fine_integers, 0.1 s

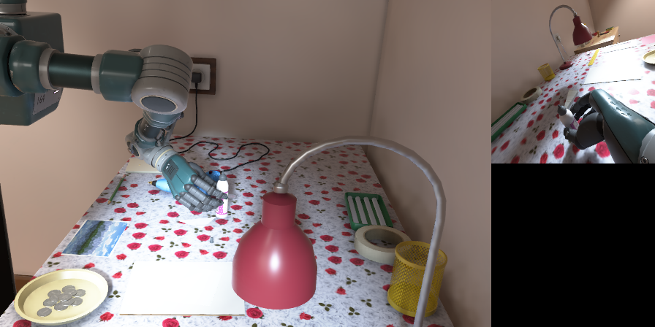R 493 -10 795, 84 13 -53, 15 -99 1, 20, tips 16 28 124, 21 64 125, 4 64 125, -13 57 121, -28 60 109. Camera 587 -990 1249, -4 93 -36, 100 6 4
49332,-972,79471,-26781,-2080,-14924,2034,1553,2838,12406,2104,6360,12539,373,6382,12533,-1282,5701,12088,-2773,5957,10919

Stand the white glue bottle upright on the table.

49309,-985,79472,-26783,-2073,-14917,574,1552,4037,12106,2104,5561,12339,372,5883,12333,-1265,5606,12056,-2766,5999,10921
